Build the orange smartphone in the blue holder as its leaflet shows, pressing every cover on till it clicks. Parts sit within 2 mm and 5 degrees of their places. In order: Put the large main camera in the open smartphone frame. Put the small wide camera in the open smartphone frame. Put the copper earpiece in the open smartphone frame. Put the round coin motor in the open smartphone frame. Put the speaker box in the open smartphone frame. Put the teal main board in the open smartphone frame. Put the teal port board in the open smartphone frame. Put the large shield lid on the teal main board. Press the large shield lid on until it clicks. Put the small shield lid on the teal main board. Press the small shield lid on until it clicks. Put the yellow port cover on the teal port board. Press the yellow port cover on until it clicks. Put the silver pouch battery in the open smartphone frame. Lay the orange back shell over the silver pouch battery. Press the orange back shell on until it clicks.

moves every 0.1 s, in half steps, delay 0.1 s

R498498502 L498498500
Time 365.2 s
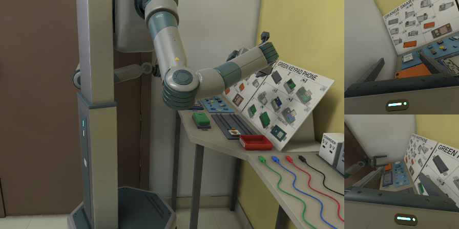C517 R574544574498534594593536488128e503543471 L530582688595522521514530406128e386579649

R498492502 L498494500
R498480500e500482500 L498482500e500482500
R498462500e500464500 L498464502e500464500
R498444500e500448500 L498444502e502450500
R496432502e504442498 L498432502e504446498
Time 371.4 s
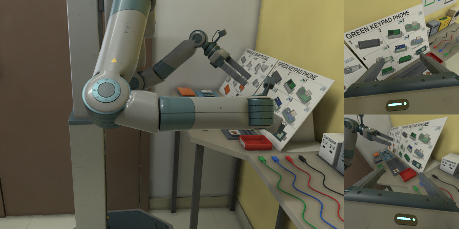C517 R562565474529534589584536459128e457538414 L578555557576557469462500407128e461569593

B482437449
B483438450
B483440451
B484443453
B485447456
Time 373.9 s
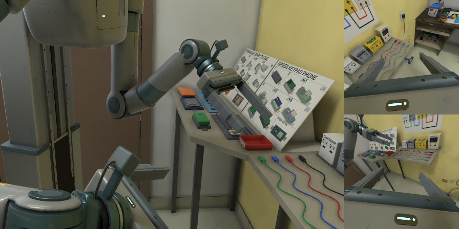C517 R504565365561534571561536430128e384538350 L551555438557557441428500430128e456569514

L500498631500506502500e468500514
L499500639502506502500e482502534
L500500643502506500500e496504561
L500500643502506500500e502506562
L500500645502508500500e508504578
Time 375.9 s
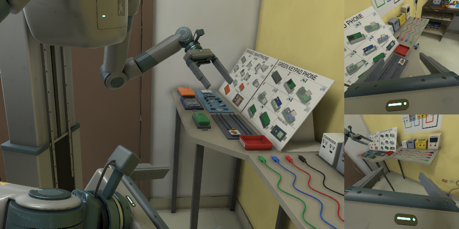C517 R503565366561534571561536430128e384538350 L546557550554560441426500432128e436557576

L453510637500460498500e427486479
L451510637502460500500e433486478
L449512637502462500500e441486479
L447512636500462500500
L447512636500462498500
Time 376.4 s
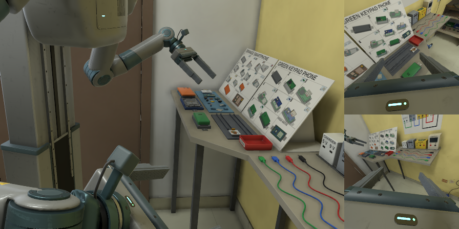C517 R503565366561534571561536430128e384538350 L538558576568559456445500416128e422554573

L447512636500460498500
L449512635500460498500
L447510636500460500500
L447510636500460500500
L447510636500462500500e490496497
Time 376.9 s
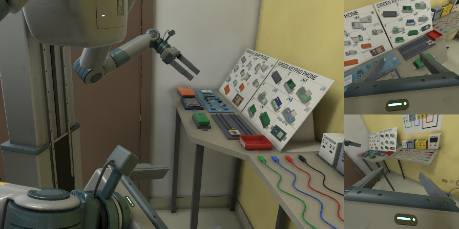C517 R503565366561534571561536430128e384538350 L527561606578558477472500404128e413551570

L449512635500462500500
L450512631500462500500
L456510616502466500500
L462508596502472500500
L474512566502480500500
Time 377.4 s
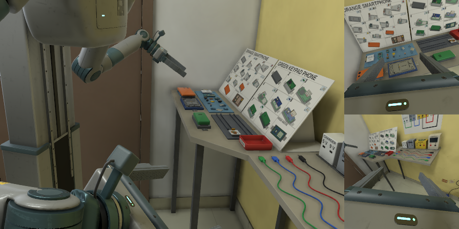C517 R503565366561534571561536430128e384538350 L516563634582557498498499400128e412550571

L485514538500488500500
L494512519
L499506508500496500500
hold
L500500500
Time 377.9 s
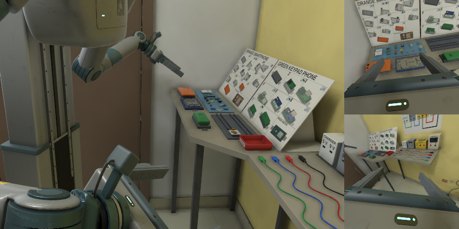C517 R503565366561534571561536430128e384538350 L513565642582557505507500400128e412550571

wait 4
L502500500
hold
hold
L515510506500500500460
L532522512500500500460
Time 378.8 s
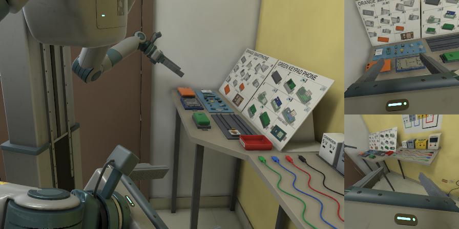C517 R503565366561534571561536430128e384538350 L513565642582557506508500400128e412550571

L557538523500500500460
L576550531500500502460
L591560537500500502460
L598564538500498502474
L600566540500498502500
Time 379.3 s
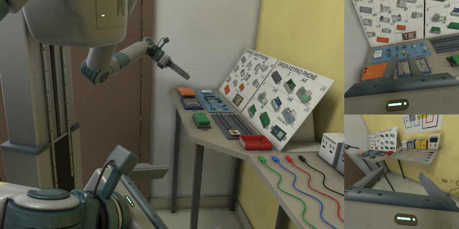C517 R503565366561534571561536430128e384538350 L525573647582557506507500400040e422552575

L600564540
L598564540
L592564539500498502500
L572560529
L547554520
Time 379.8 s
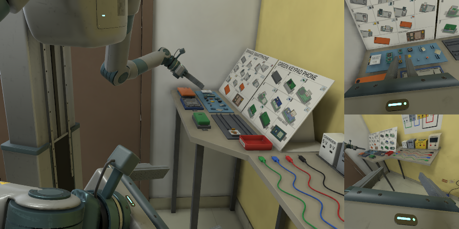C517 R503565366561534571561536430128e384538350 L545587654581558506508499400023e441554582

L521542509
L508530503
hold
L498508500
hold
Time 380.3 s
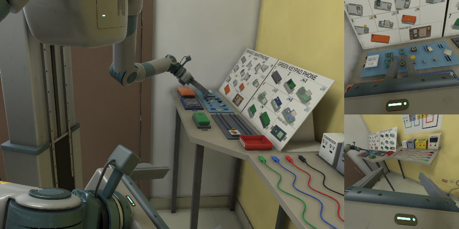C517 R503565366561534571561536430128e384538350 L552595657581558507508500400023e448555583

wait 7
L498498500
hold
hold
L498506500500500502500
L496514500500498502500
L498516500
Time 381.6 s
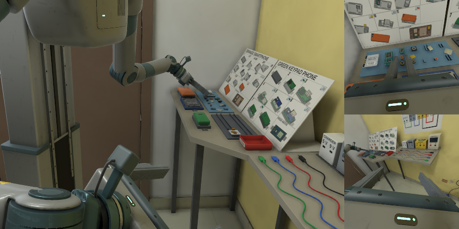C517 R503565366561534571561536430128e384538350 L551596657581559507508500400023e448555583

L498516500
hold
hold
hold
hold
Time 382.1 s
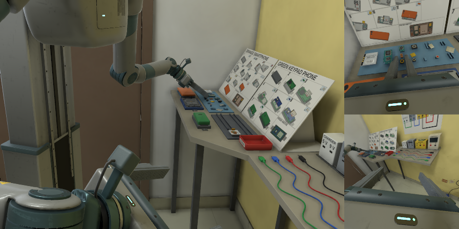C517 R503565366561534571561536430128e384538350 L551599657580559508509500400023e449555583

L498500500500500500491
hold
hold
hold
hold
hold
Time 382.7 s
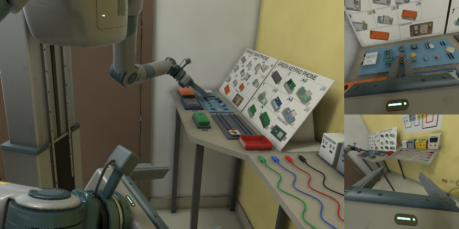C517 R503565366561534571561536430128e384538350 L551599657580559508509500400016e449555583

L498484500
L496470499
L475460493
L452462484
L426476475
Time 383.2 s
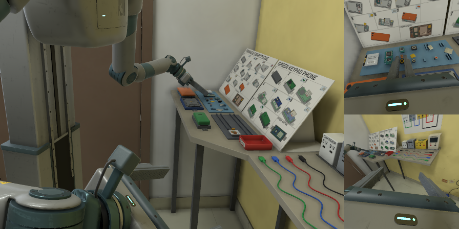C517 R504565366561535571561536430128e384538350 L550595657580559508509500400016e447555583

L414488471
L426504475
L449516482
L475522491
L490522497500500500500
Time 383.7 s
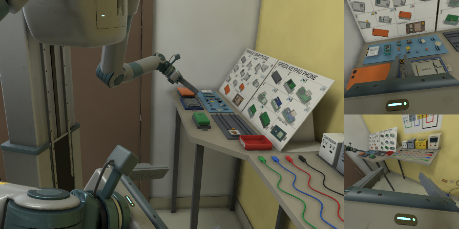C517 R503565366561534571561536430128e384538350 L536593652580559508510500400016e435556577

L496514500
L498508500
hold
hold
hold
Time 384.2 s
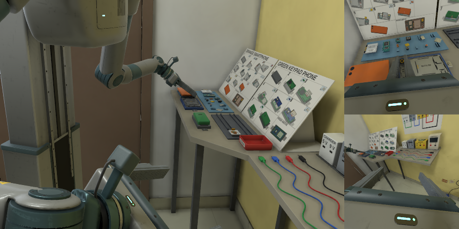C517 R503565366561534571561536430128e384538350 L534597652580559508510500400016e434556576

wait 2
L500504500
L500510500500500498500
L500512500
L500510500
hold
L500502500500500500504
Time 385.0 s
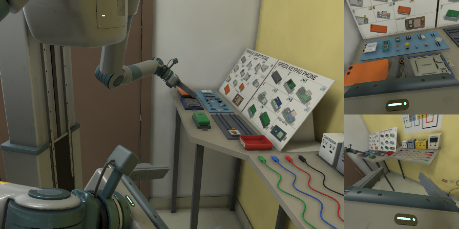C517 R503565366561534571561536430128e384538350 L535598652581559508510500400016e435557575

hold
hold
hold
L498484500
L502470500
L523462493
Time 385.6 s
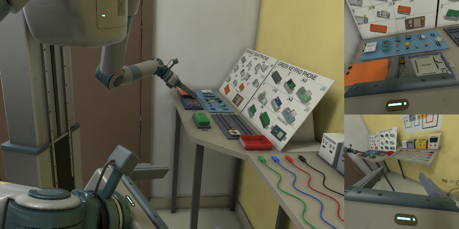C517 R503565366561534571561536430128e384538350 L535598652581559508510500400020e435557575

L551466486
L576478476
L587490473
L578502476
L556508483
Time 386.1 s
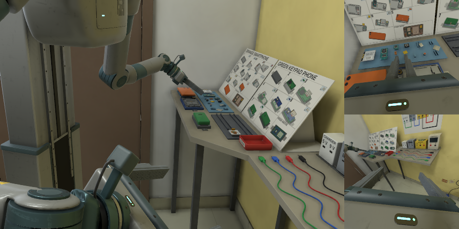C517 R503565366561534571561536430128e384538350 L545593648581559508510500400020e440557576

L531514490
L513514494500502500500
L504512498
hold
hold
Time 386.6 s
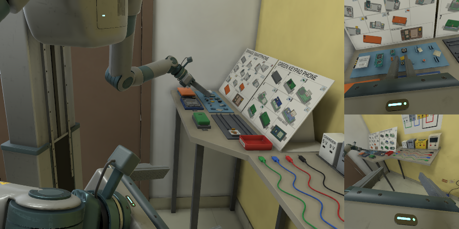C517 R503565366561534571561536430128e384538350 L552595646581559507509500400020e445558575

hold
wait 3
L498506500500498500500
L498514500
L498520500
L498518502
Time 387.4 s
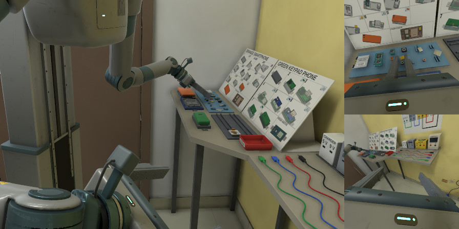C517 R503565366561534571561536430128e384538350 L552596646580559508509500400020e445559575

hold
L498506500
hold
hold
L498498500500500500490
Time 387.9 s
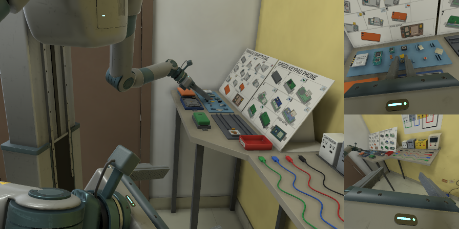C517 R503565366561534571561536430128e384538350 L552599646580559508510500400020e446559574

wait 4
L500500500
hold
hold
hold
L498480500
L494462501
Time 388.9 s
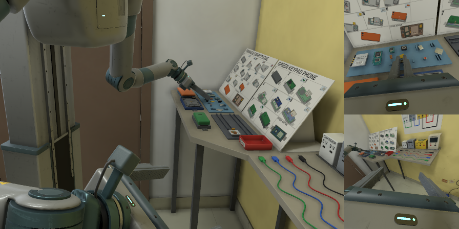C517 R503565366561534571561536430128e384538350 L552599646580559508510500400011e446559574

L465456508
L431464515
L400478521
L386490524
L400506523
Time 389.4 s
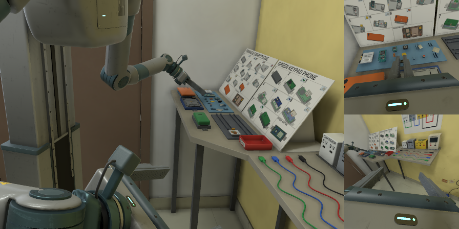C517 R504565366561534571561536430128e384538350 L543593648580559508510500400011e438557575

L427518515
L459526509
L480524504
L494516503
L498508500
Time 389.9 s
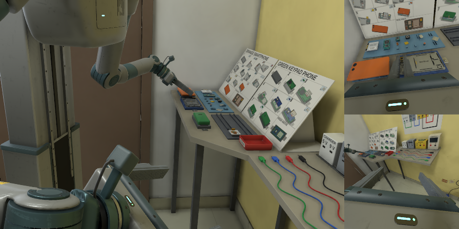C517 R503565366561534571561536430128e384538350 L529596651581559508509500400011e430556574

hold
hold
L500500500
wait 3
L500504502
L500510502500500502500
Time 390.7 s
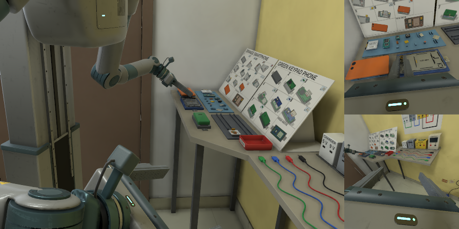C517 R503565366561534571561536430128e384538350 L529597651580559508510500400011e431556574

L500512502
L500510500
L500506500
L500504500500498500504
hold
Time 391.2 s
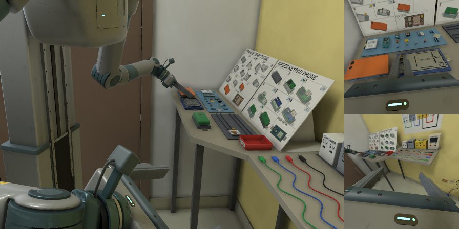C517 R503565366561534571561536430128e384538350 L529599651580560508510500400011e431556574

hold
hold
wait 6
L500484502
L504466501
L529456508500498500500
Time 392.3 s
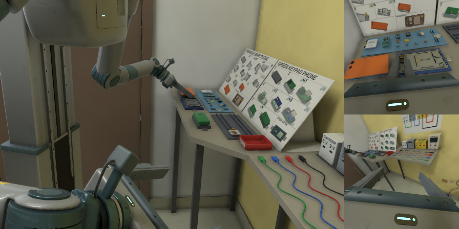C517 R503565366561534571561536430128e384538350 L529599651580559508510500401015e431556574

L558460515500494498500
L591474521500490498500
L610488524500486498500
L619494529502484498500
L614500528502484498500
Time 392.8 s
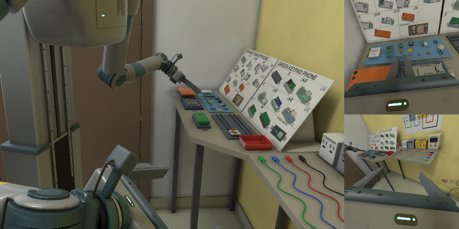C517 R503565366561534571561536430128e384538350 L542592654580559512515500401015e439557577

L590510523502488498500
L558526513
L527530507500496498500
L510526503
L500516500
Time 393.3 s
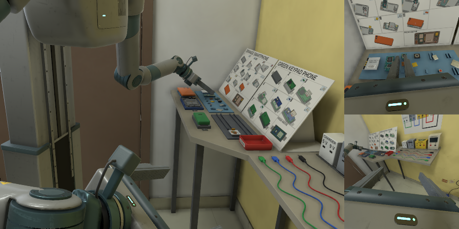C517 R504565366561535571561536430128e384538350 L559595658580558518522500402015e454558579

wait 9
L498498500
hold
hold
L498506500
L498512498500502500500
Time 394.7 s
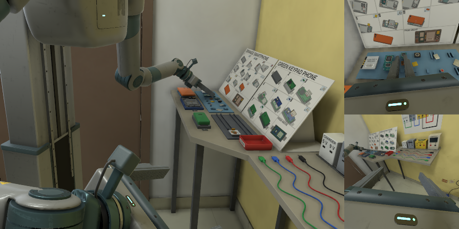C517 R503565366561534571561536430128e384538350 L559597658580557519523500403015e455558578

L498516498
L498516500
hold
L498504500
hold
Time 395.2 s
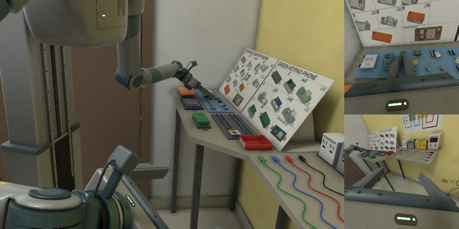C517 R503565366561534571561536430128e384538350 L559600658580557518522500402015e455558578

L498500500500500500494
hold
hold
L498500500500500500497
hold
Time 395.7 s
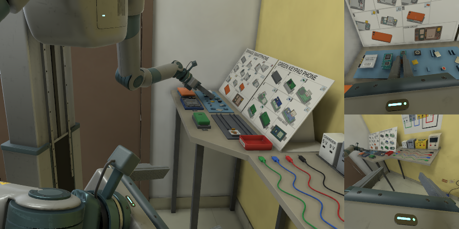C517 R503565366561534571561536430128e384538350 L559600658580557518522500402009e455558578

hold
hold
hold
L498482500
L496466499
L481448496
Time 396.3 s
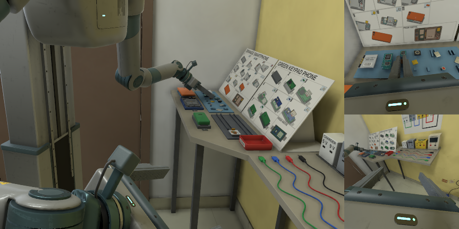C517 R504565366561534571561536430128e384538350 L559599658580557518522500402009e455558578

L461444493500504500500
L430456485500508500500
L403472480500510500500
L384488476500512500500
L378496475500512500500
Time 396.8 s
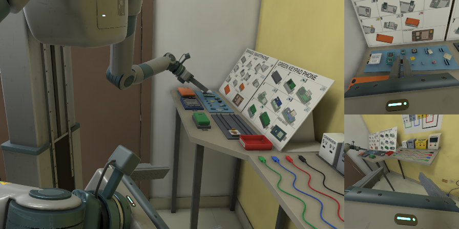C517 R504565366561534571561536430128e384538350 L547591656580558515518500402009e445557578

L380498475500512498500
L388502476500512498500
L417516482500510500500
L448528488
L475534495
